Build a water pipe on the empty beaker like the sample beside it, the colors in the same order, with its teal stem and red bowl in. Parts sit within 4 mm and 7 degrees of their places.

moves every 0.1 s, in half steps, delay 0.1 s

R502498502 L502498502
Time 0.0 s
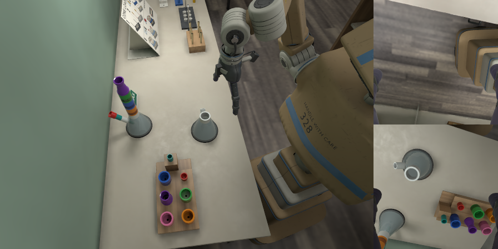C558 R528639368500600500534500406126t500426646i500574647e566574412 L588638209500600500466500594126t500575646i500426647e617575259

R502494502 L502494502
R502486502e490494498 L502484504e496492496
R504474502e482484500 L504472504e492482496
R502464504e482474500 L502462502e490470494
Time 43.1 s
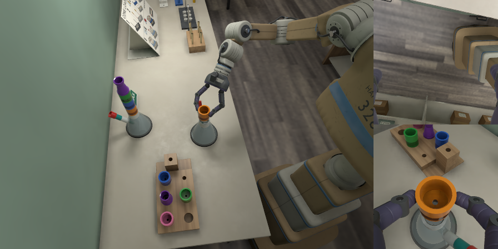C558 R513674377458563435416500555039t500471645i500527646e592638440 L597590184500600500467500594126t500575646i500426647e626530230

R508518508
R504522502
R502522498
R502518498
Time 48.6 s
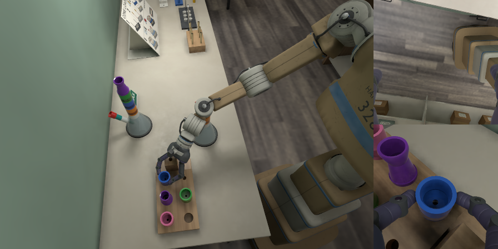C558 R473706323450563441424500564043t500470646i500529647e557645386 L597590183500600500467500594126t500575646i500426647e627530231

Rt500515496i500478493
R502494502t500520493i500471489
R502472502t500519494i500472490
R502448502t500520494i500471490
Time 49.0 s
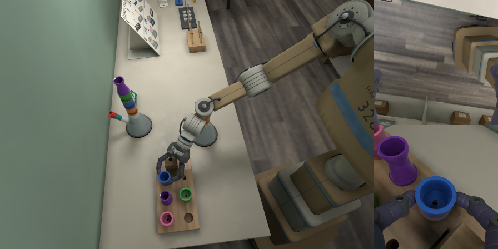C558 R473706323450563441424500564039t500472646i500527646e557645386 L597590183500600500467500594126t500575646i500426647e627530231

R506428504
R510416512
R523412530500496500500
R537414549500490500500e503490560
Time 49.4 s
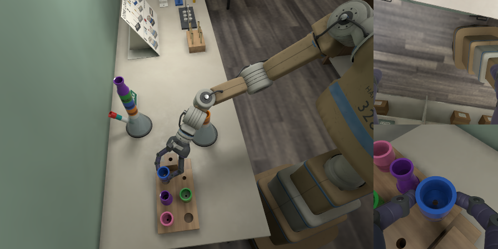C558 R473693324450563441424500565039t500472645i500527646e559647391 L597590183500600500467500594126t500575646i500426647e627530231

R547426563498488498500
R553432573498488498500
R557440575498488500500
R559444579500488500500
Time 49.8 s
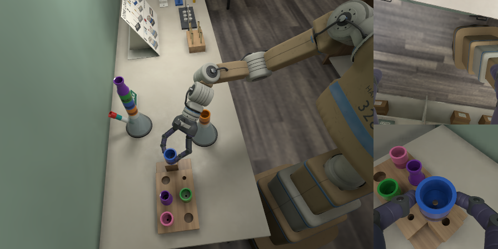C558 R482677336454563437420500559039t500472645i500527646e562645405 L597590184500600500467500594126t500575646i500426647e626530231

R561450581500486498500e518468586
R562454583500486498500e524452600
R564460583498486498500e534448599
R564462585498488498500e546442595
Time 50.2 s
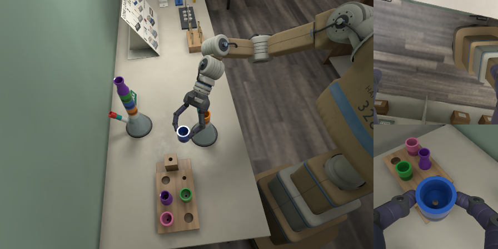C558 R495667353459563434415499553039t500472645i500527646e567640423 L597590184500600500466500594126t500575646i500426647e626530230

R564468585500488498500e554442587
R563476581500488500500e557450571
R551492563498490500500
R537504545
